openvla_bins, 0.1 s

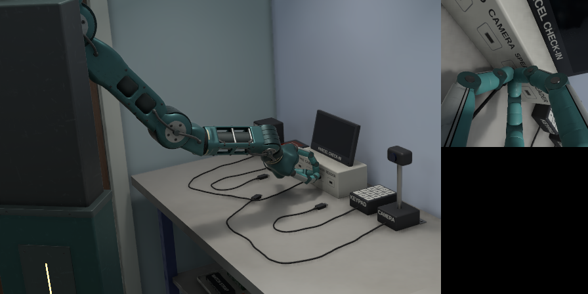R 260 71 2041, 80 31 51, 58 -23 -78, 0, tips 0 -9 151, 5 3 150, -8 5 151. Base. Camera 799, -7 -94 -32

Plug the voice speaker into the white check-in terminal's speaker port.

128 128 128 128 128 128 19 128 121 129 134 132 130 121 132 130 128 128 128
